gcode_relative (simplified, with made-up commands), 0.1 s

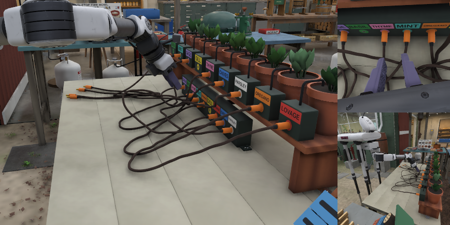R 830 57 90, 54 14 -83, 24 -97 -1, 27. Base. Camera 544 -943 388, 24 90 -36, 97 -26 0

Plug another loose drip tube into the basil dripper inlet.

G91 G1 X-15.1 Y15.4 Z-0.9 A-0.5 B0.1 C7.1 S27.0
